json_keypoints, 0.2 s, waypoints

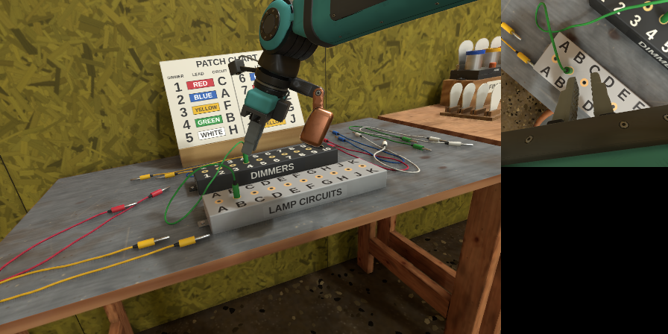R 472 86 146, 34 26 -90, 61 -79 0, 18. Camera 4 355 312, 81 -46 -36, -53 -84 -11
{"arm": {"points": [431.2, 54.8, 254.8, 460.6, 101.1, 146.4, 483.8, 70.9, 146.5]}}

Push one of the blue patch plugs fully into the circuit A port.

{"arm": {"points": [588.5, -64.2, 274.2, 575.5, -47.2, 154.6, 607.6, -67.9, 154.2]}}
